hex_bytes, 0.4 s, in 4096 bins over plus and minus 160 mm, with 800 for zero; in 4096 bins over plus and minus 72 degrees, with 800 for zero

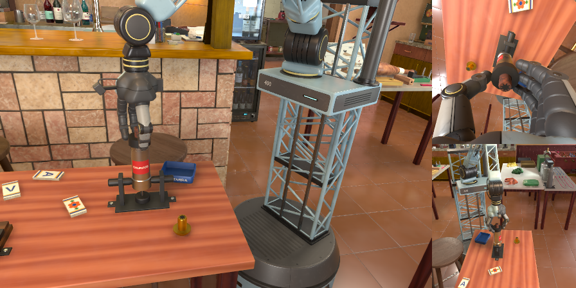R -182 353 755, 0 100 0, -44 0 90, 53, tips 0 -37 175, 30 32 177, 0 40 178, -30 32 177. Camera 570, 3 43 90, 100 -6 0

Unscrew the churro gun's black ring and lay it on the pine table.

7EF8097FD7FA7FF380C088008187FB8007E27F98007D27F68007DC7F7
